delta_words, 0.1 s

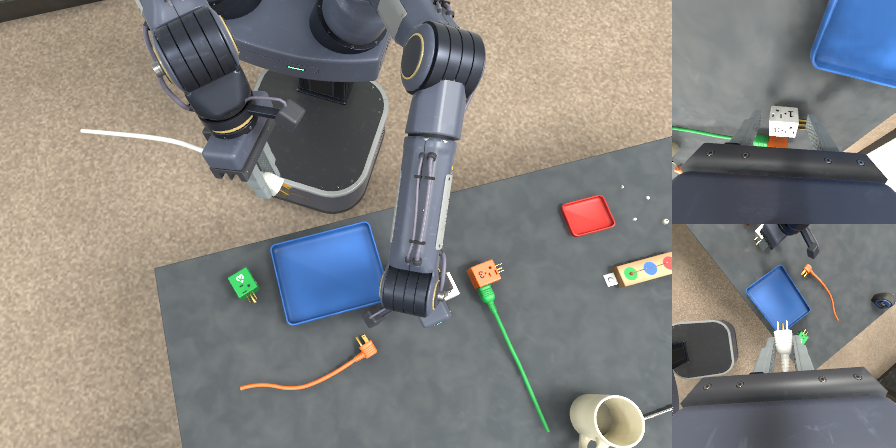R -103 644 259, 21 94 -28, -29 -22 -93, 23. L 170 894 141, 32 94 13, -39 0 92, 65. Camera 936, -1 96 29, 100 1 0

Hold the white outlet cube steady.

R right 0 tipaway 0 close 23 L right 7 down 17 away 3 tipaway 0
